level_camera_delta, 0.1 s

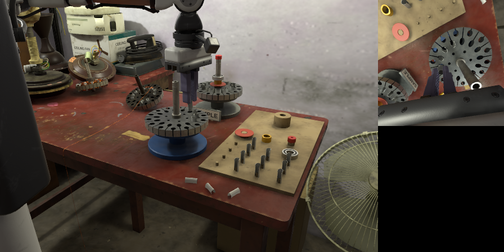R -1 238 707, 1 100 0, -68 0 -74, 10. Base. Camera 354, 0 41 91, 100 1 0

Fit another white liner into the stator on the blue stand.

R500501500500501500498
